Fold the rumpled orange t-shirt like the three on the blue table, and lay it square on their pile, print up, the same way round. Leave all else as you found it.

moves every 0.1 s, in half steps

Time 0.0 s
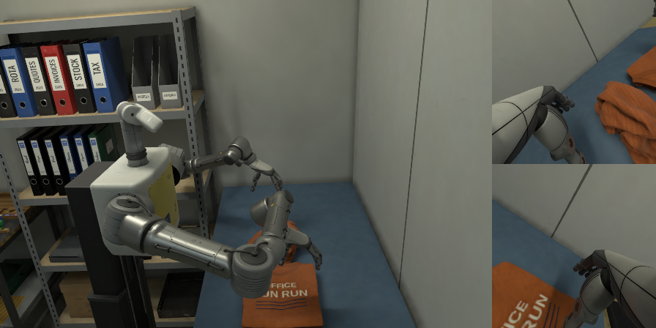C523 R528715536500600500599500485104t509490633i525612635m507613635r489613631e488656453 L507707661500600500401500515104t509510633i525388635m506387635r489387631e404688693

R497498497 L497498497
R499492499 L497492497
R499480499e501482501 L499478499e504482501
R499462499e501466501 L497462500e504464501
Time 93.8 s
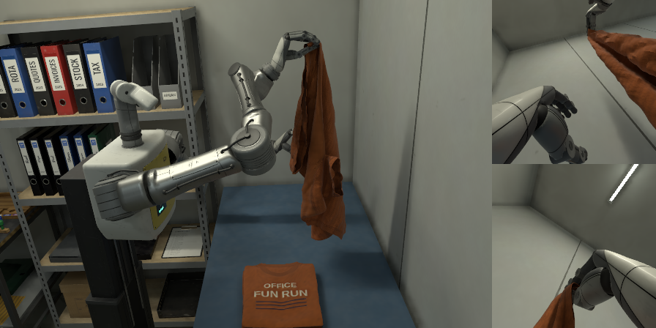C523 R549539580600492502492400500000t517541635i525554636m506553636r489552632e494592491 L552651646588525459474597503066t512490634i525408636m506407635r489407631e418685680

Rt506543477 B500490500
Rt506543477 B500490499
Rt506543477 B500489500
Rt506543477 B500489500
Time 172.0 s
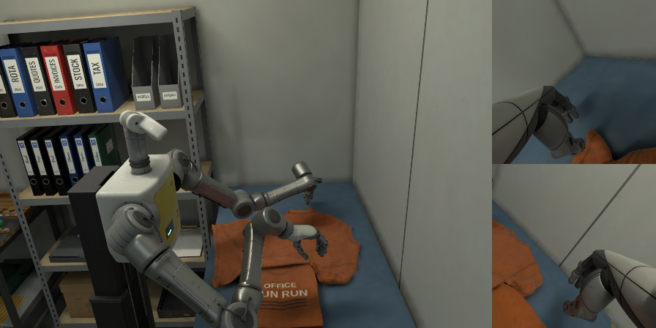C523 R540711543525597506594474521032t515527634i525575635m506575635r489575631e474706460 L562749707500600500470500405038t514476634i525422635m506422635r489422631e477714644

L499504499
L500514497
L498524496
L498530496
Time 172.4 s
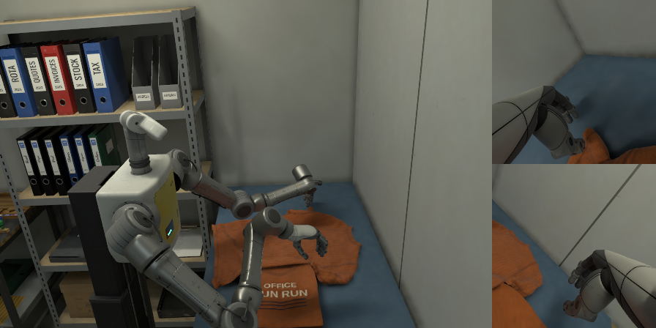C523 R540711543525597506594474521032t515527634i525575635m506575635r489575631e474706460 L562753707500600500470500405038t514476634i525422635m506422635r489422631e476715644

L498532496
L498532496
L500532494
L500532494
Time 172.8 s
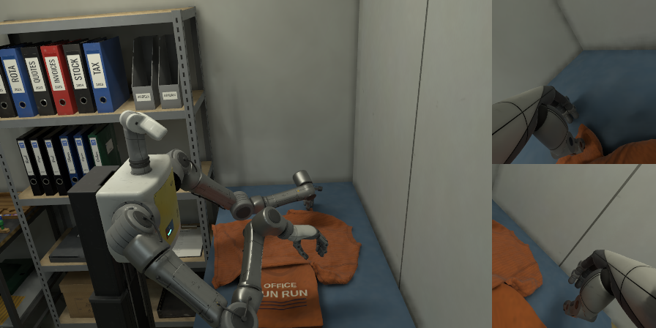C523 R540711543525597506594474521032t515527634i525575635m506575635r489575631e474706460 L563760706500600500470500405038t514476634i525422635m506422635r489422631e476716643

L498526496
L497518497
L497508497
hold
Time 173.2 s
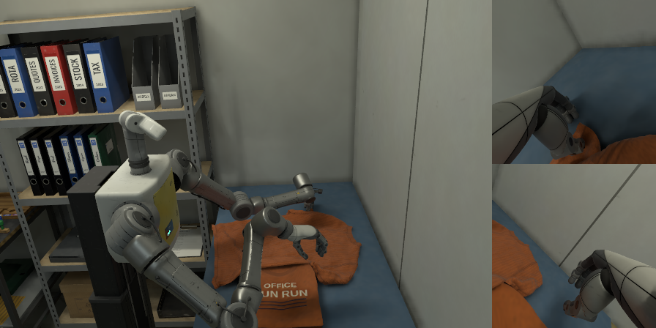C523 R540711543525597506594474521032t515527634i525575635m506575635r489575631e474706460 L563763706500600500470500405038t514476634i525422635m506422635r489422631e476716643

L497508497t500501500
hold
L497508497t500499500i500502500m500502500r500502500
Lt501496500i500505500m500505500r500505500
Li500505500m500505500r500505500
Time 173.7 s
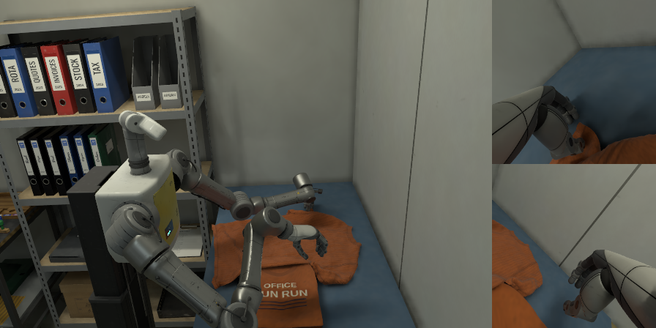C523 R540711543525597506594474521032t515527634i525575635m506575635r489575631e474706460 L563763706500600499470499405034t514475634i525425636m506426636r489425631e476716643

Li500505500m500505500r500505500
Lt501496500i500505500m500505500r500505500
Li500505500m500505500r500505500
Lt501496500i500505500m500505500r500505500
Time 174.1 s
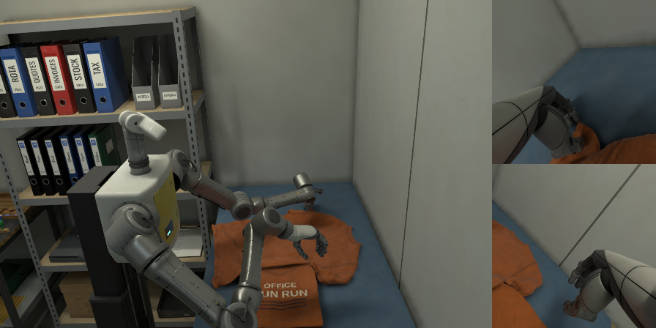C523 R540711543525597506594474521032t515527634i525575635m506575635r489575631e474706460 L563763706500600499470499405026t515474634i525431636m506432636r489432631e476716643

Lt501495500i500505500m500505500r500505500
Li500506500m500505500r500505500
Lt501495500i500506500m500506500r500505500
Lt501494500i500506500m500506500r500505500
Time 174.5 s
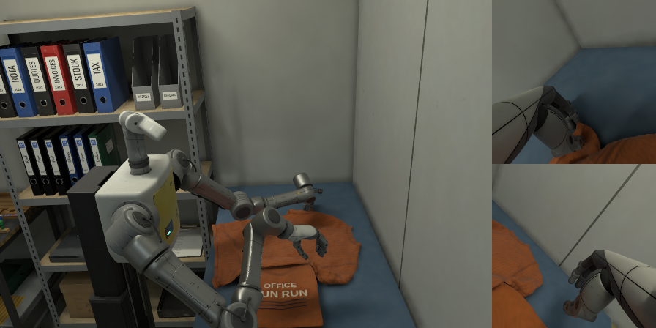C523 R540711543525597506594474521032t515527634i525575635m506575635r489575631e474706460 L563763706500600499470499405018t515472634i525438636m506438636r489437632e476716643

Lt501494500i500506500m500506500r500506500
Lt501496500i500506500m500506500r500506500
Lt500499500i500506500m500506500r500506500
Li500506499m500506500r500506500
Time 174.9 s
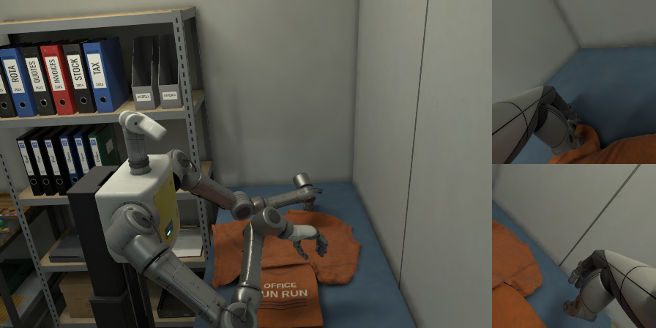C523 R540711543525597506594474521032t515527634i525575635m506575635r489575631e474706460 L563763706500600499470499405008t515470635i525445636m506446636r489445632e476716643

Lt502482495i498509496m500504497
Lt504467489i496516493m500507495
Lt505459481i495519490m499509493
Lt505462482m499508495
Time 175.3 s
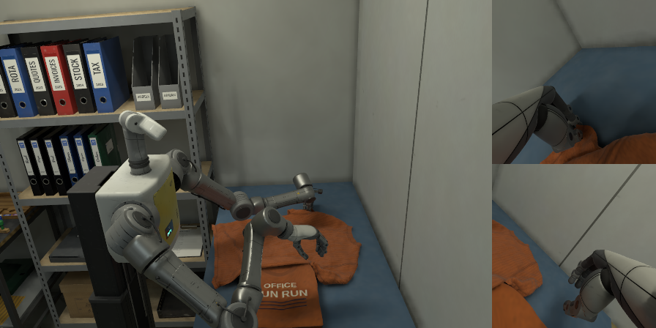C523 R540711543525597506594474521032t515527634i525575635m506575635r489575631e474706460 L563763706500600499470499405000t517462633i524448635m506450634r489449632e476716643

Lt505463481i495522488m499509495
Lt505463482
Lt505463482i494523488m499510495
Lt505463481
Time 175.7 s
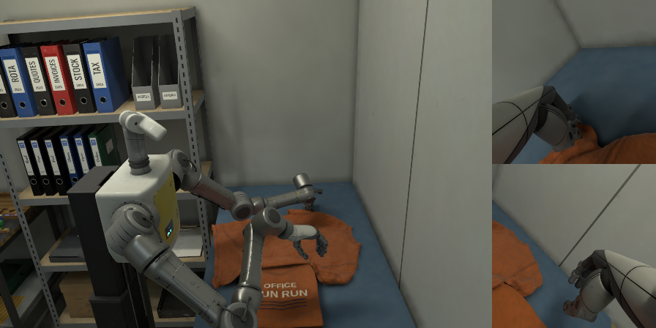C523 R540711543525597506594474521032t515527634i525575635m506575635r489575631e474706460 L563763706500600500470500405000t517460633i525447635m507450634r489449632e476716643

Lt505463482
L497496503t505463482m499511495
L497486506t505463481
L499470513t505463481
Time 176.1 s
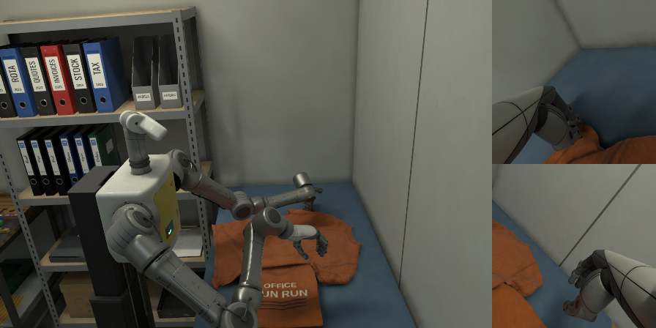C523 R540711543525597506594474521032t515527634i525575635m506575635r489575631e474706460 L563762707500600499470499405000t517460633i525447635m505451634r489449632e476716643

L500458518t505463481
L500462521t505463481
L500476524t505463481
L499490528t505463481
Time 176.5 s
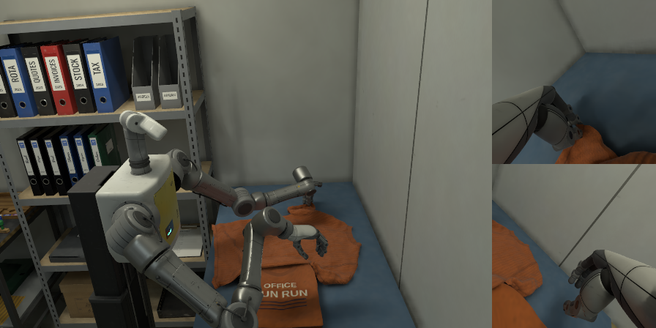C523 R540711543525597506594474521032t515527634i525575635m506575635r489575631e474706460 L563756712500600500470500405000t517460633i525447635m505452634r489449632e477713646

L500494533t505463481
L500496535t505463481
L500496538t505463481
L498496544t505463481
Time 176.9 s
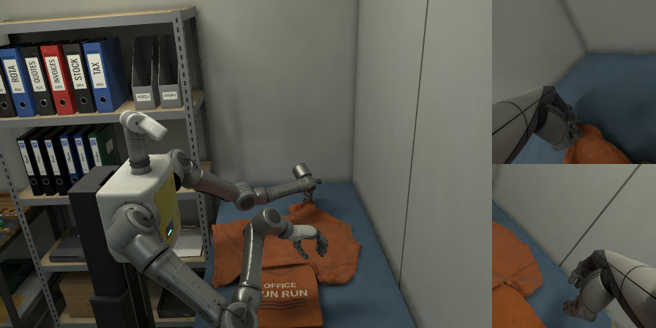C523 R540711543525597506594474521032t515527634i525575635m506575635r489575631e474706460 L564756720500600499470499405000t517460633i525447635m505452634r489449632e480708650

L498496544t505463481
L500496538t505463481
L499496528t505463481
L498496514t505463481
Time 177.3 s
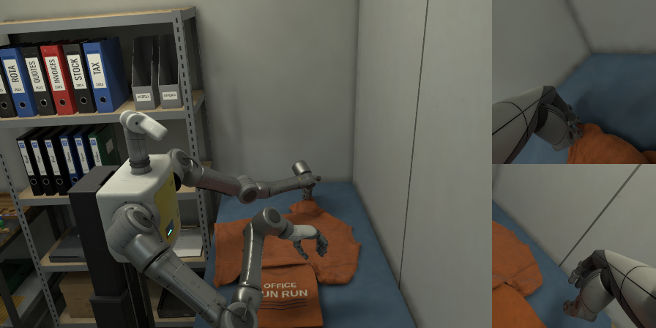C523 R540711543525597506594474521032t515527634i525575635m506575635r489575631e474706460 L564756727500600499470499405000t517460633i525447635m505452634r489449632e483702654

Lt505463481
Lt505463481
L497496497t505463481
Lt505463481
Lt505463481
Lt505463481
Lt505463481
L497488492t505463481
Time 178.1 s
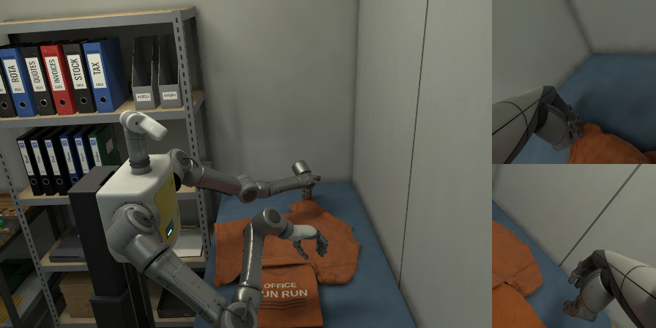C523 R540711543525597506594474521032t515527634i525575635m506575635r489575631e474706460 L564756728500600500470500405000t517460633i525447635m505452634r489449632e483701655

L498476487t505463481
L499460477t505463481
L500448470t505463481
L502442462t505463481
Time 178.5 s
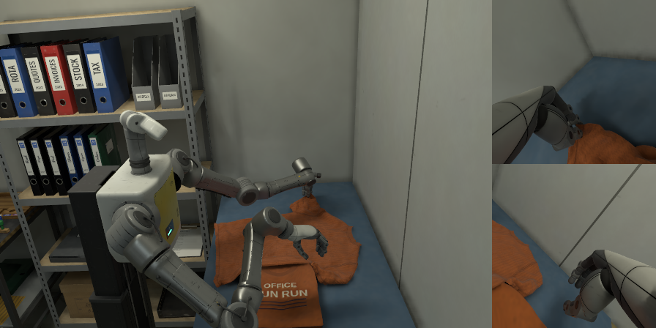C523 R540711543525597506594474521032t515527634i525575635m506575635r489575631e474706460 L565749724500600500470500405000t517460633i525447635m505452634r489449632e482704653

L504444457t505463481i493524487
L502446456t505463481
L502450453t505463481
L502450450t505463481
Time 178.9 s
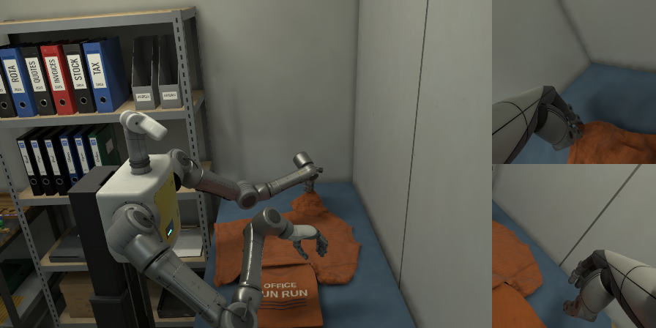C523 R540711543525597506594474521032t515527634i525575635m506575635r489575631e474706460 L566739716500600500470500405000t517459633i526447635m505452634r489449632e482706649

L503452446t505463481e508504483
L503456443t505463481
L503462443t505463481
L504466442t505464481
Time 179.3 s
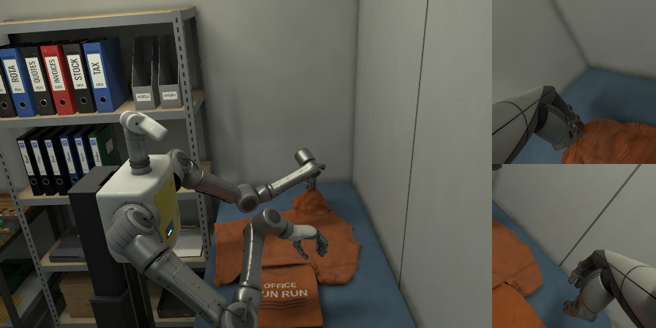C523 R540711543525597506594474521032t515527634i525575635m506575635r489575631e474706460 L566731705500600500470500405000t517459633i526446636m505451634r489449632e483708645

L504472439t505464481
L504476436t505464481
L504480436t505464481
L505482435t505464481
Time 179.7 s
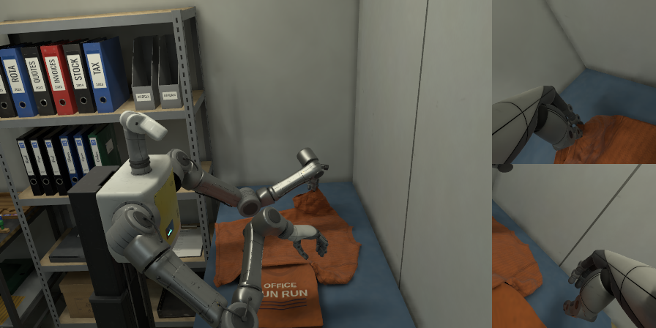C523 R540711543525597506594474521032t515527634i525575635m506575635r489575631e474706460 L567726692500600500470500405000t517459633i526446636m505451634r489449632e484710639

L504486433t505464481
L504488433t505464481
L502492432t505464481
L504498433t505464481
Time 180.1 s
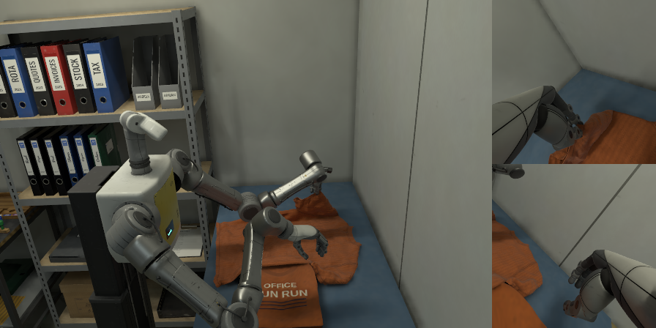C523 R540711543525597506594474521032t515527634i525575635m506575635r489575631e474706460 L569724679500600500470500405000t517459633i526446636m505451634r489449632e485712631

L504504433t505464481
L504508433t505464481
L504512433t505464481
L502516435t505464481
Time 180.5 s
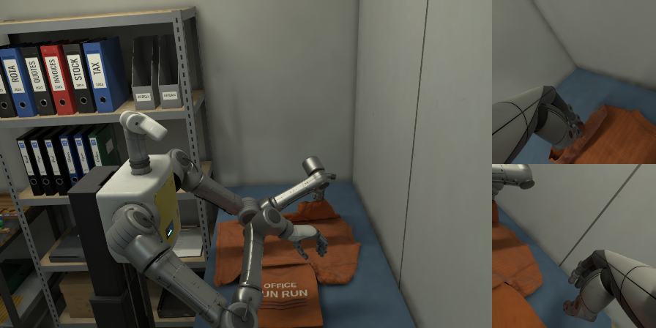C523 R540711543525597506594474521032t515527634i525575635m506575635r489575631e474706460 L570726666500600500470500405000t517459633i526446636m505451634r489449632e485714623

L504520436t505464481
L503522440t505464481
L503526443t505464481
L503532443t505464481
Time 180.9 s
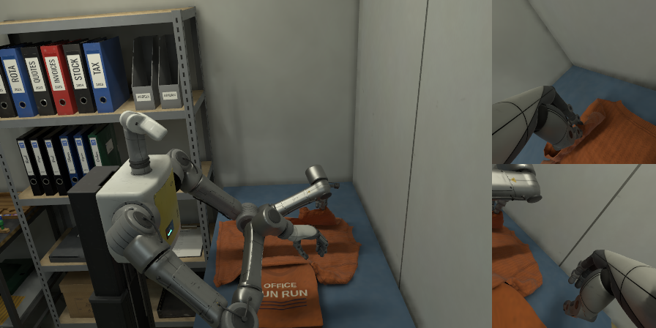C523 R540711543525597506594474521032t515527634i525575635m506575635r489575631e474706460 L571731653500600500470500405000t517459633i526446636m505451634r489449632e484716616

L501536445t505464481e490508475
L502542448t505464481
L502544450t505464481
L501548455500502500500t505464481
